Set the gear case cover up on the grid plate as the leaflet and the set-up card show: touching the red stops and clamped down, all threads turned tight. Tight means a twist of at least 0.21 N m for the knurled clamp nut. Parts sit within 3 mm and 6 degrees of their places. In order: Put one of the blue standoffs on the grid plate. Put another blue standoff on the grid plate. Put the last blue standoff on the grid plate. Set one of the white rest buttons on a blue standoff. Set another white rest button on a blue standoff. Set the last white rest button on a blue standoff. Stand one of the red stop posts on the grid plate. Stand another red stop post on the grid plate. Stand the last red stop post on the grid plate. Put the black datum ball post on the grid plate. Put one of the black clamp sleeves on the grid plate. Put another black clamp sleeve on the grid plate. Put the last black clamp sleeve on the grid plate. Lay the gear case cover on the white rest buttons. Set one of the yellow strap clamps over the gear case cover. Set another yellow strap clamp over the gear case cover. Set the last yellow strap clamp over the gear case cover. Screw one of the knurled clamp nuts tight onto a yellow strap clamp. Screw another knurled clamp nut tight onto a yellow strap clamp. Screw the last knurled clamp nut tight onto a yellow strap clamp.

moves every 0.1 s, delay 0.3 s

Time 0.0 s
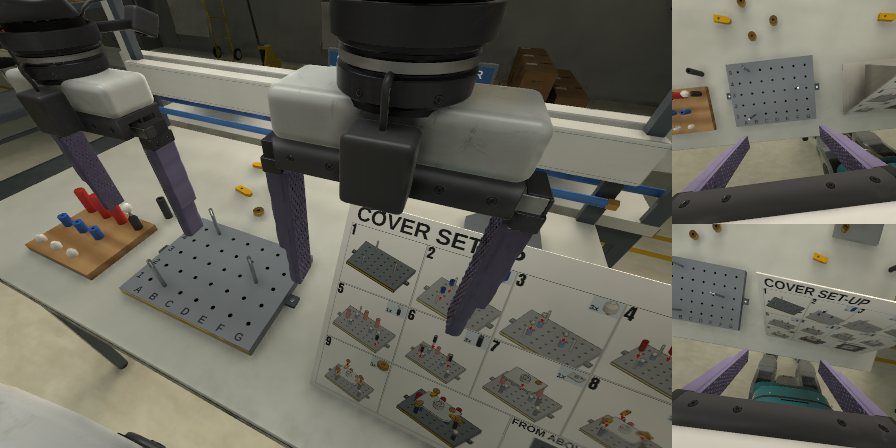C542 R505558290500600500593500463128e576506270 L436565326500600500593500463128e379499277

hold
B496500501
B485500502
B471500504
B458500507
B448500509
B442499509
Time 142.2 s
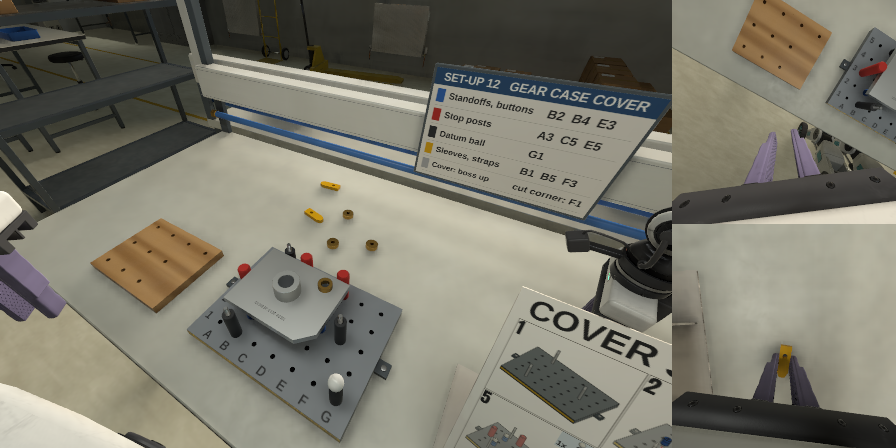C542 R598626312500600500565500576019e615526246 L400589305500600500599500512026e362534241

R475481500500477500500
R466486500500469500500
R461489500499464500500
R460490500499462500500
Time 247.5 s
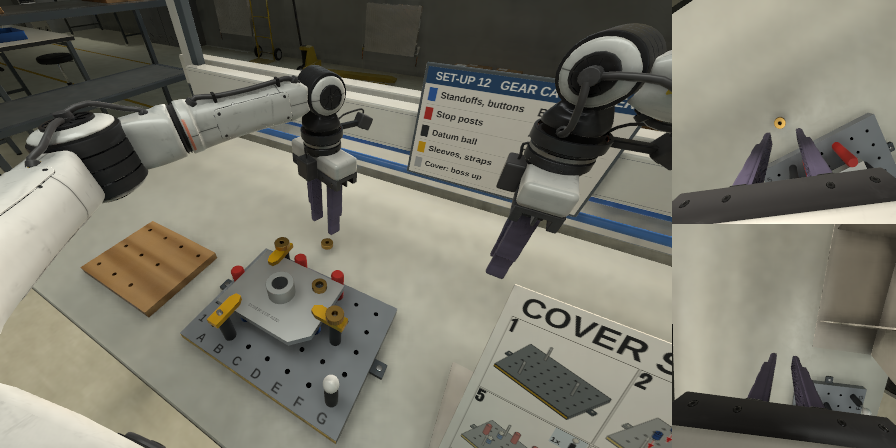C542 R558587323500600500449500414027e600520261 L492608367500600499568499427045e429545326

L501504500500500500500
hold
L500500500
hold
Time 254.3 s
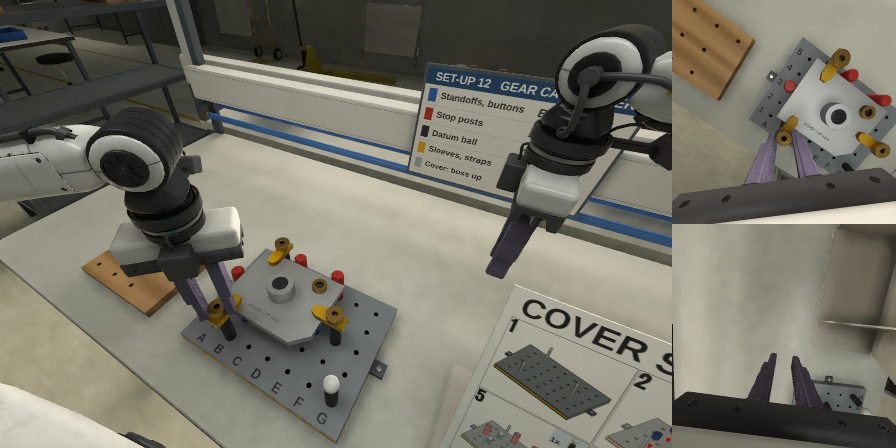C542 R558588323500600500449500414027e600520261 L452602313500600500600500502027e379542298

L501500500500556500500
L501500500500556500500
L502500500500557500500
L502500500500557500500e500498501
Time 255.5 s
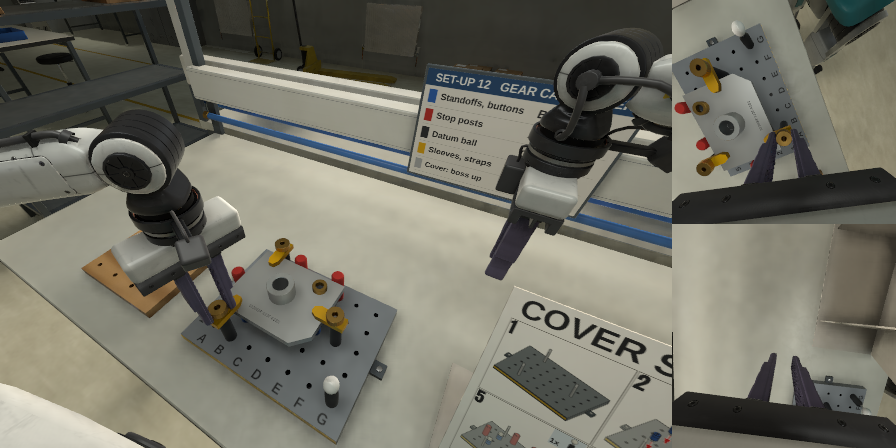C542 R558588323500600500449500414027e600520261 L452603313500600500417500444027e379543298

L501499499500556500500
L501499499500556500500
L501499499499557500500
L501499499500557500500
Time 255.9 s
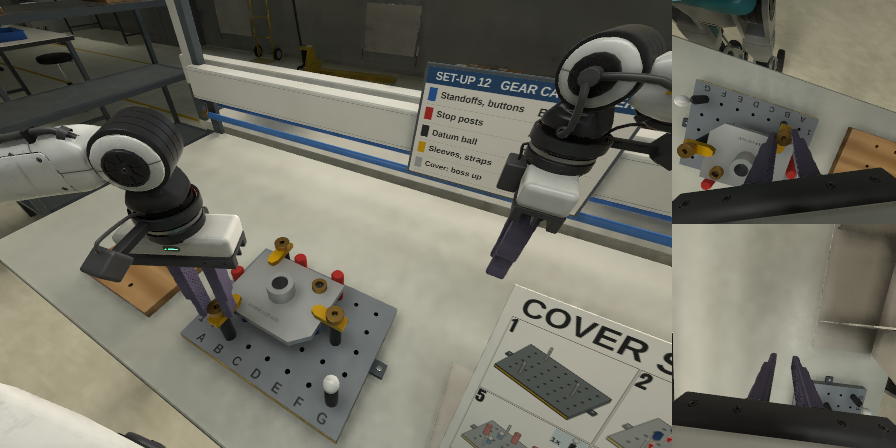C542 R558587323500600500449500414027e600519261 L452602313500600500401500515027e379542298

L501500499500552500510
L500499499500532500508
L500499499500512500500
L500500500
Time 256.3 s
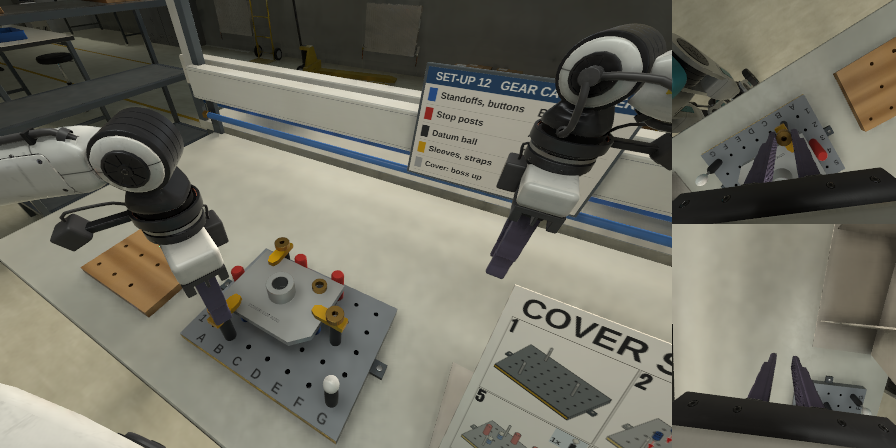C542 R558587323500600500449500414027e600519261 L452602313500600500446500584027e379542298

L500500500499496500500
L500500500499475500500
L500500500500452500500e500498500
L500500500500442500500
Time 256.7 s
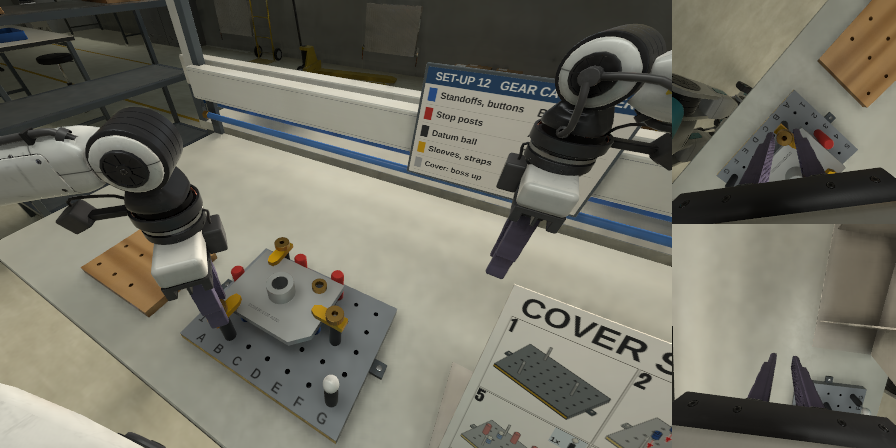C542 R558587323500600500449500414027e600519261 L452602313500600500462500592035e379543298

L500500500500441500500
L500500501500441500500
L500500501500441500500
Re500501500 L500500500500441501500e500497500
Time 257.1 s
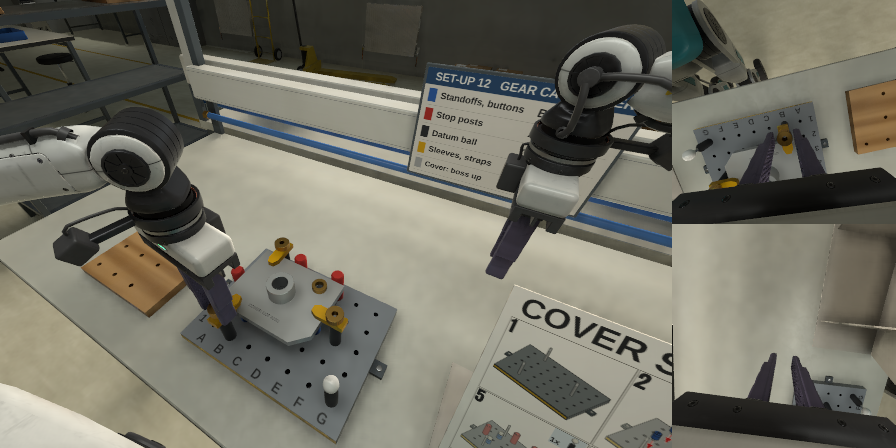C542 R558588323500600500449500414027e600519261 L452602313500600500412500547035e379542298

L500500499500441501500
L500500500500442500500
L500500500500442500500
L500500500500441500500
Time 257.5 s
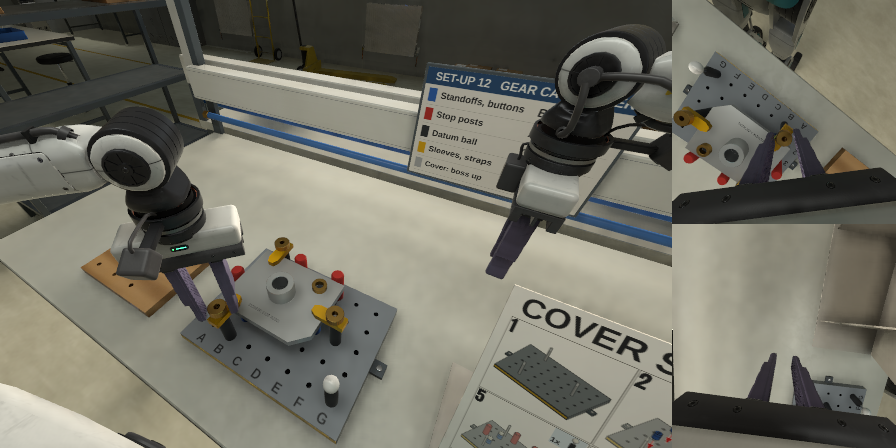C542 R558587323500600500449500414027e600519261 L452602313500600500408500461035e379542298

L500500500500441500500
L500500500500441500500
L500500500500441500500e501497501
L500500500500441500500
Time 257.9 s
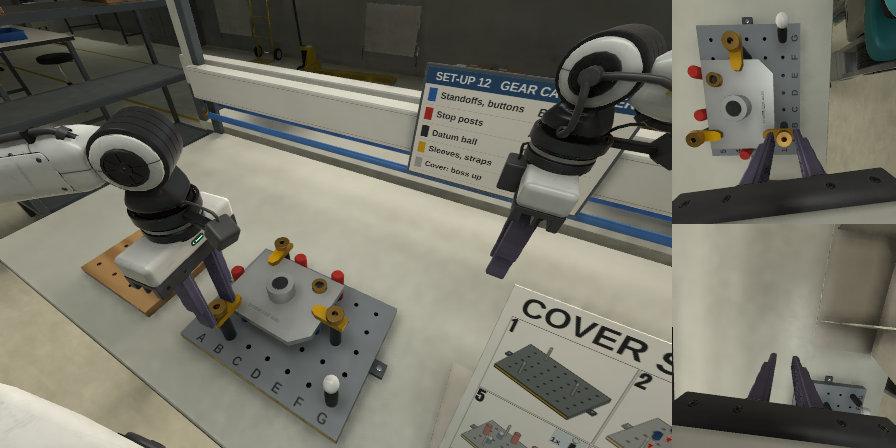C542 R558587323500600500449500414027e600520261 L452602313500600500484500401035e379542298

L500500500500441500500
L500500500499441500500
L500500500499441500500
L500500500500441500500
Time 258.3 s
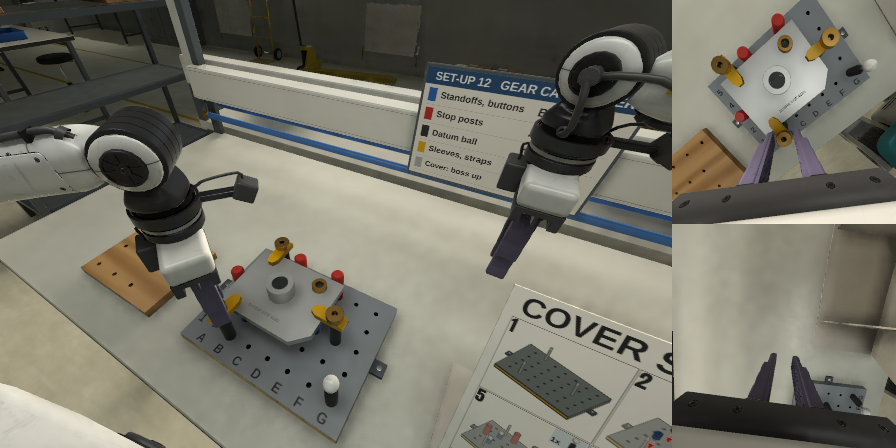C542 R558587323500600500449500414027e600519261 L452602313500600500567500426035e379542298

L500500500500441500500
L500500500500441500500e499497500
L500500500500441500500
L500500500500442500500
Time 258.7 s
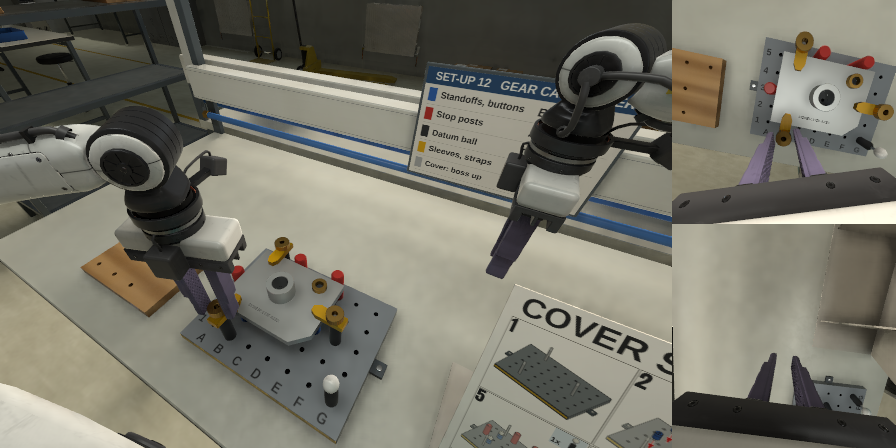C542 R558587323500600500449500414027e600519261 L452602313500600500600500506035e379542298

L500500500500442500500
L500500500500441500500
L500500500500445500465
L500500500500466500500
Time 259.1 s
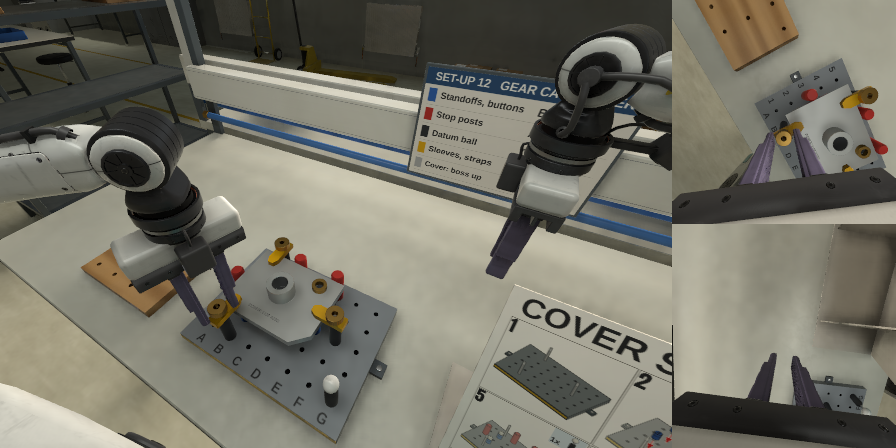C542 R558587323500600500449500414027e600520261 L452602313500600500558500581035e379542298

L500500500500488500500
hold
hold
hold
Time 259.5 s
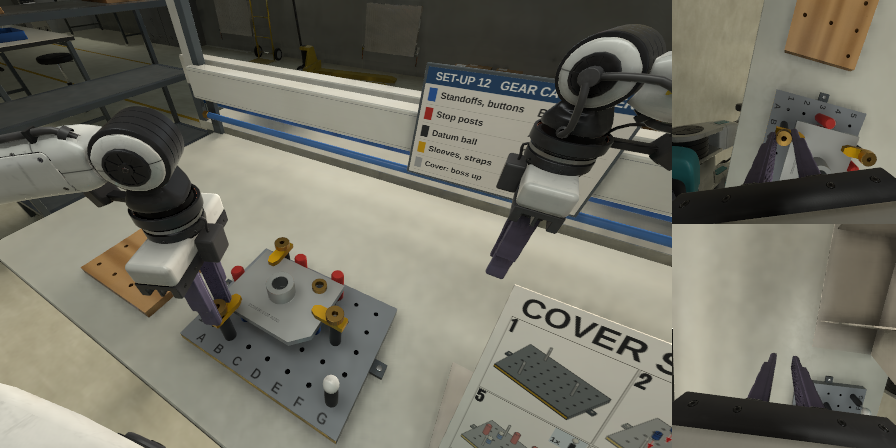C542 R558587323500600500449500414027e600520261 L452602313500600500509500600027e379542298

L500500500500525500500
L500500500500550500500e499497500
L500500500500558500500
L501500500500559500500
L501500500500559500500
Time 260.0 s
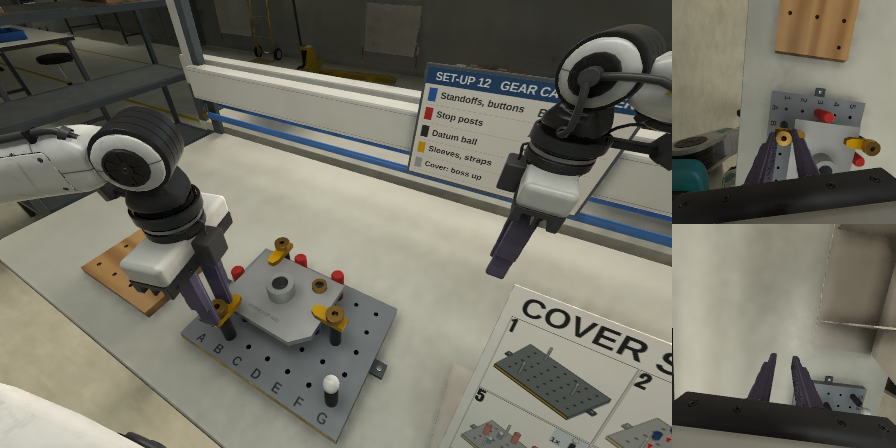C542 R558587323500600500449500414027e600520261 L452602313500600500544500590027e379542298

L501500500500559500500
L501500500500559500500
L501500500500559500500
L501500500500559500500e499498500
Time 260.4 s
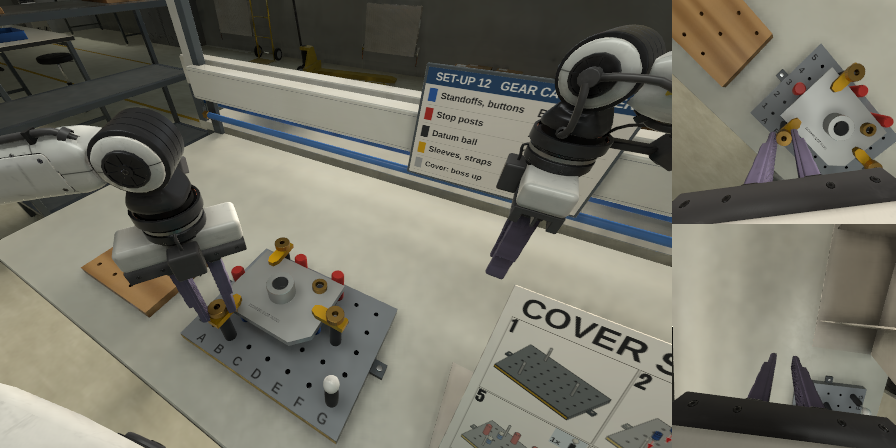C542 R558588323500600500449500414027e600520261 L452602313500600500598500522027e379542298

L501500500499559500500
L501500500500559500500
L501500500500559500500
L502500500500559500500
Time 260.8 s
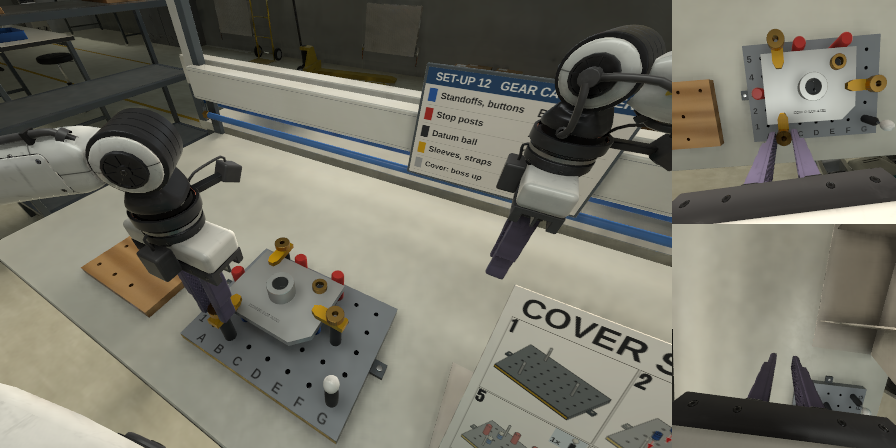C542 R558588323500600500449500414027e600520261 L452602313500600500578500438027e379542298

L502500500500560500500
L502500500500560500500e500498501
L502500500500559499500
L502500500499559499500
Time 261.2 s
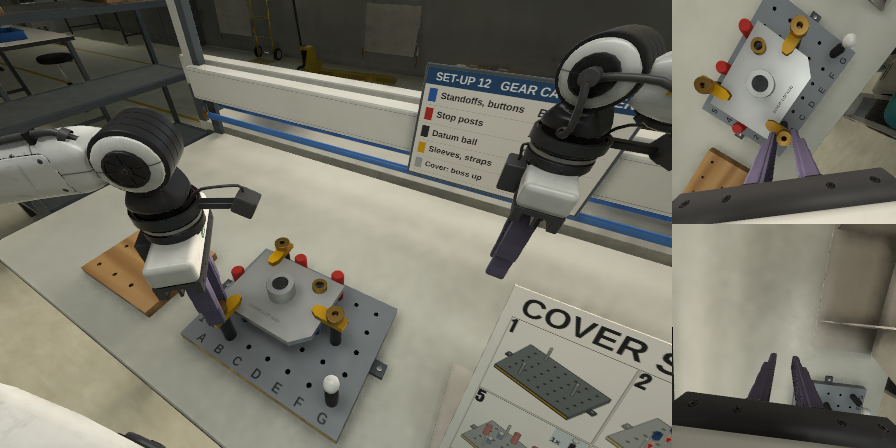C542 R558588323500600500449500414027e600520261 L452602313499600500500500400027e379543298

L502500500500559500500
L501500499500559500500
L501500499499559500500
L501500499499559500500e500497501
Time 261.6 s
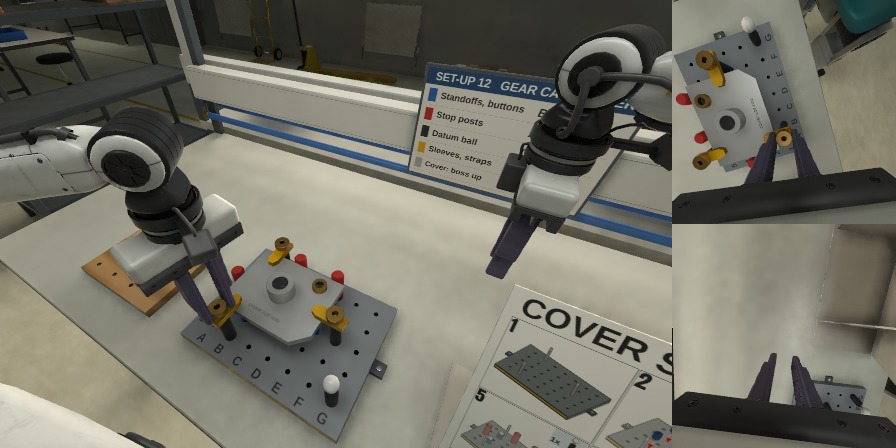C542 R558587323500600500449500414027e600520261 L452602313500600500429500429027e379542298

L501500499500559500500
L501500499500559500500
L501500499499559500500
L501500499499559500500
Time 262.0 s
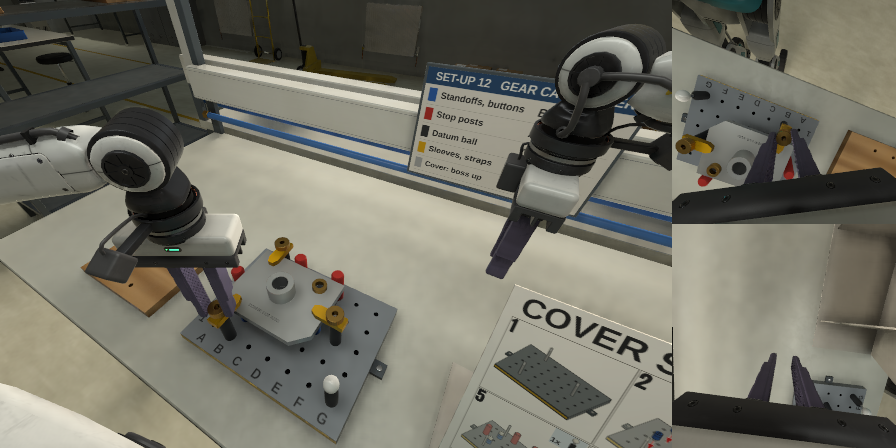C542 R558587323500600500449500414027e600520261 L452602313500600500402500522027e379542298

L501500499500555500510
L501500499500535500508
hold
hold
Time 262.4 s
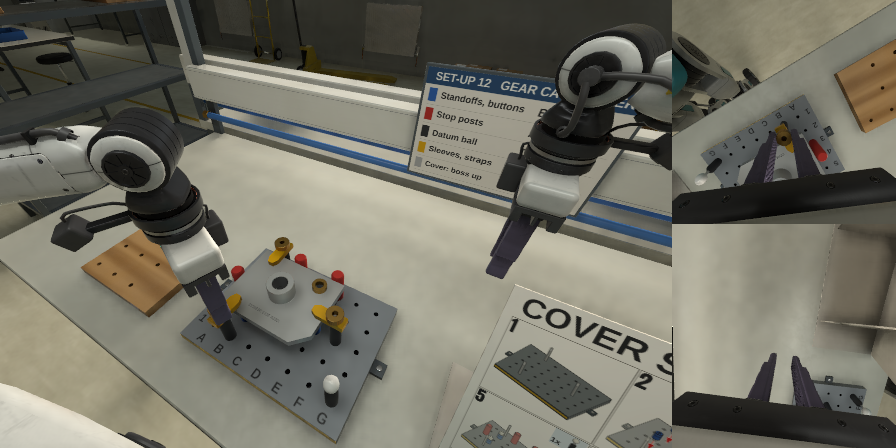C542 R558587323500600500449500414027e600519261 L452602313500600500446500584027e379542298

hold
L500500500500500500500
L499500501500496500500
L499500501500475500500
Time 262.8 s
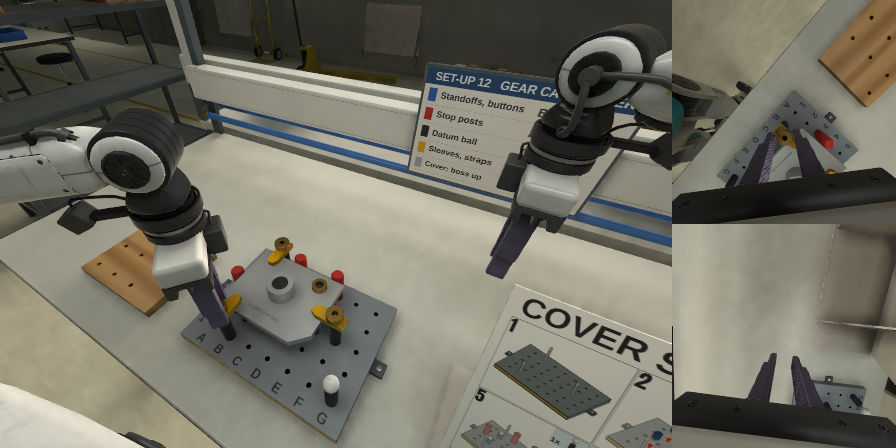C542 R558587323500600500449500414027e600520261 L452602313500600500464500593035e379543298

L500500500500453500500
L500500500500443500500e499497500
L500500500500441500500
L500500500500441500500
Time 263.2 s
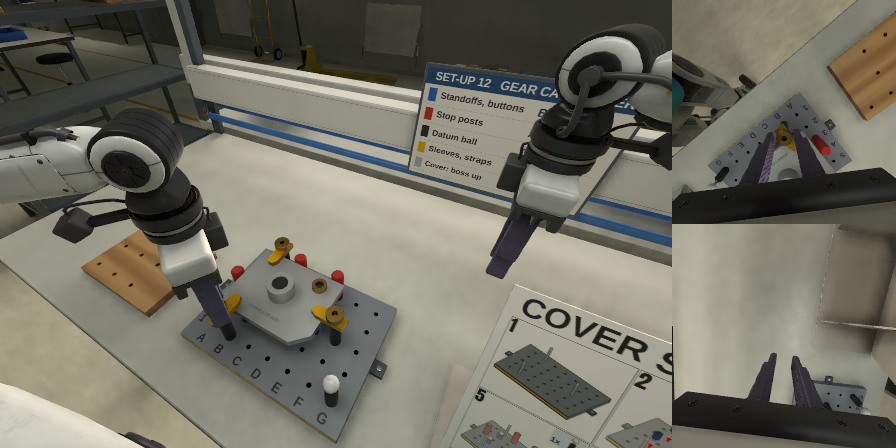C542 R558587323500600500449500414027e600520261 L452602313500600500433500574035e379543298

L500500500500441500500
L500500500500441500500
L500500500500441500500
L500500500500441500500
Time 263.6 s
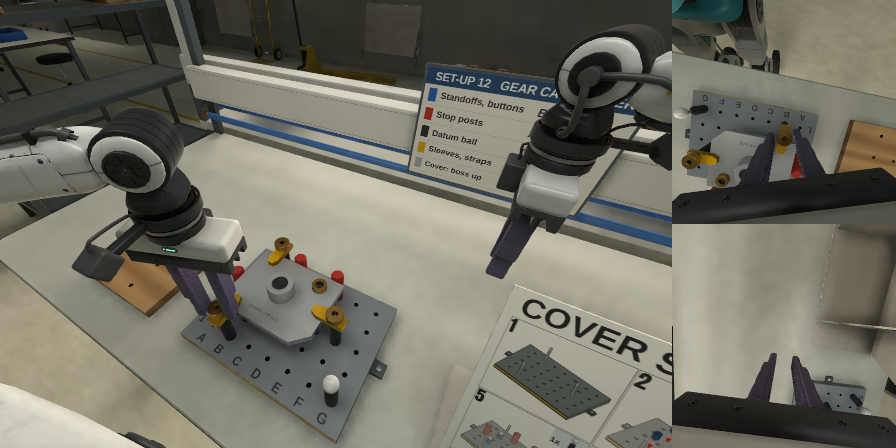C542 R558588323500600500449500414027e600520261 L452602313500600500400500494035e379542298

L500500500500441500500e499497500
L500500500500441500500
L500500500500441500500
L500501500500441500500
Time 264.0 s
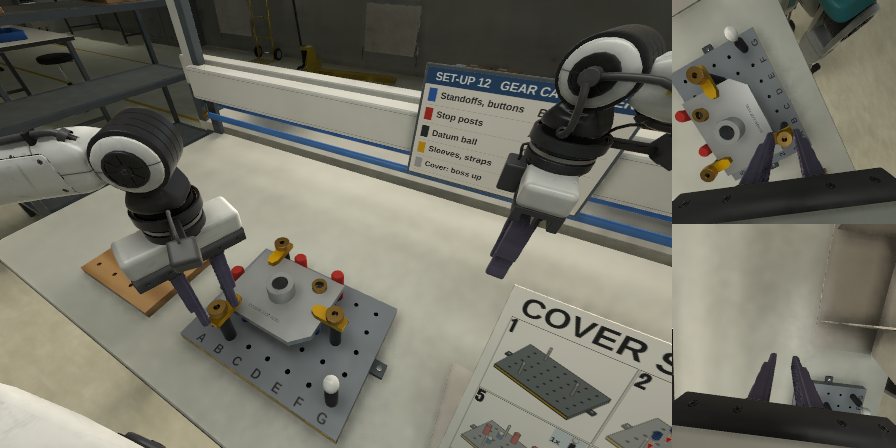C542 R558587323500600500449500414027e600520261 L452602313500600500442500418035e379542298

L500500500500441500500
L500500500499442500500
L500500500499442500500
L500500500500441500500e501497501
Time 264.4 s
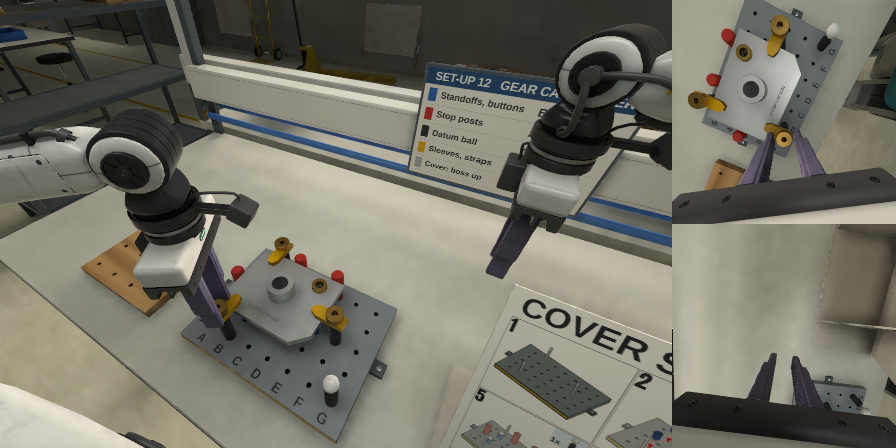C542 R558587323500600500449500414027e600519261 L452602313500600501528501404035e379542298

L500500500500441500500
L500500500500441500500
L500500500500441500500
L500500500500441500500
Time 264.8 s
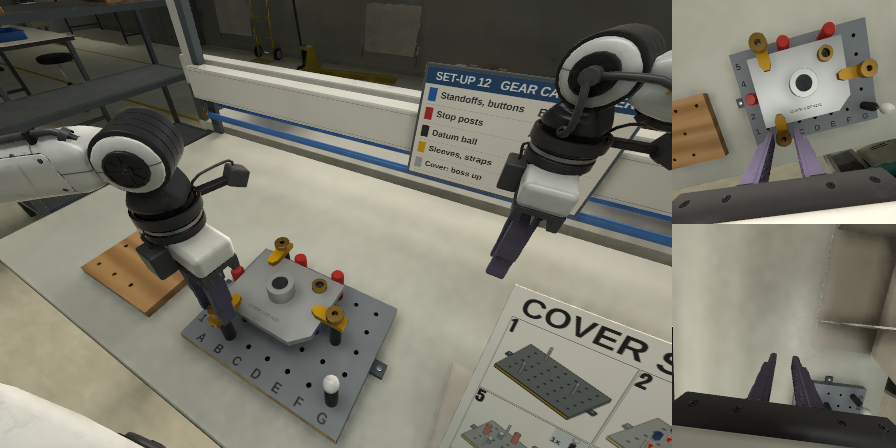C542 R558587323500600500449500414027e600519261 L452602313500600500592500461035e379542298

L500500500500441500500
L500500500500441500500
L500500500500441500500e499497500
L500500500500441500500
